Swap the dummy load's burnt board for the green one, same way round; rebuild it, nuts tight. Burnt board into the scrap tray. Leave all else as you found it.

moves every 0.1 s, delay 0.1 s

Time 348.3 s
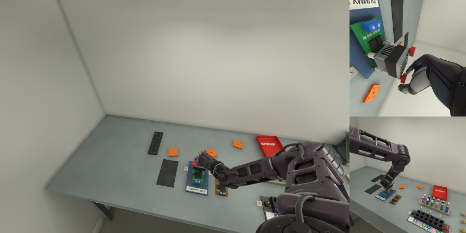C542 R539664356518553583403499522021t513516605i513562605m506537562r492534555l483532549e586584299

R504501499499468499500t500506499i500496500l500500501e501490504
R503501499499481499500
Rt500506500i500496500
Ri500496500
Rt500503500i500496500
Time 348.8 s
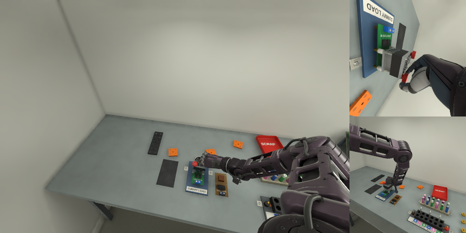C542 R540664356488554583401500486013t513522604i513559605m506537562r492534555l482532550e588579300

Rt500504500i500496500
Rt500505500i500501500
R499500499t501516495i502484495m500500499r500500499l500501500
Rt503532485i505468485m500500497r500500498l500501498
Rt506542474i509458473
R498499499500501500500m500500497r500500497
R497499499500507500500t507542474i508459473m500500497l501500498
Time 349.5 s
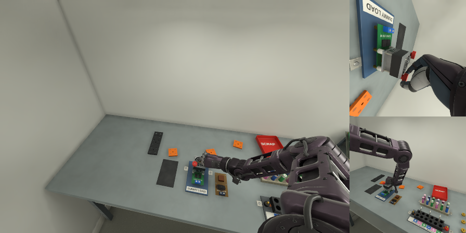C542 R540664356488554584401500486008t512526604i514555605m506537560r492534554l482533548e588579300

R496499499500515500500r500500498
R496499499500519500500t508542473m500500497r500500498l501500498
R496499499500519500500
R496499500500520500500m500500498r500500498l500500498
R496499500500520499500m500500498r500500498
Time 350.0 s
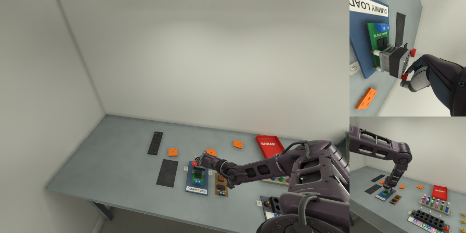C542 R539664356508554584400499510008t512526604i513555605m506537556r492533551l483533546e588581299

R496499500500520499500
R496499500500520500500
R496499500500520500500m500501499r499501499l500501499
R496499500500520499500e485509509
R496499501500521499500
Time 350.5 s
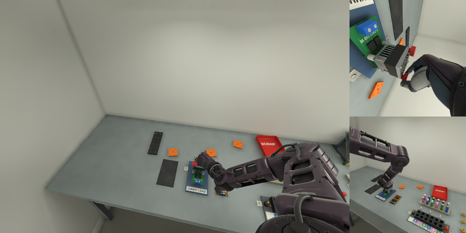C542 R539664356536554576410499543008t512526604i513555605m506537554r492534549l482533544e584586300

R496499501500519499500
R497499500500512500500r500501499l500501499
R498499500500505500500
hold
Ri508460475r500501499
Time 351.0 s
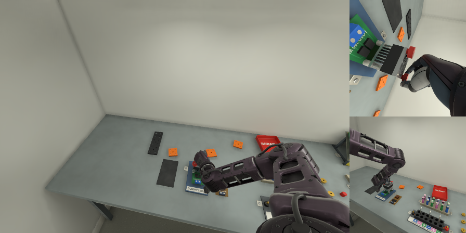C542 R539664356553554565423500564008t511526604i513555604m506538553r491535547l482535543e578589303

Rt507534482i506467483r500501500
Rt502513496i501488496
Rt500499500i500501500r500499500
Rt500498500i500504500r500499500
Rt500497499i500506500
Rt501491499i500510501m500499504r500500503l500499503
